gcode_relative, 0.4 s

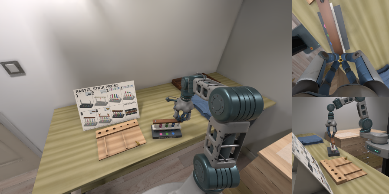R 457 -238 148, 2 0 -100, 26 -97 0, 13, tips 0 -15 158, 16 0 157, 0 16 157, -16 0 158. Base. Camera 22 136 724, 75 -24 -61, -31 -95 0

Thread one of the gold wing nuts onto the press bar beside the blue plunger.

G91 G1 X2.3 Y0.1 Z-0.7 A-0.3 B0.9 C0.0 S24.7
M100 (thumb) 0.0 -16.2 2.7
M100 (index) 15.8 -1.0 3.2
M100 (middle) -0.5 17.8 3.3
M100 (ring) -16.1 -1.0 3.0
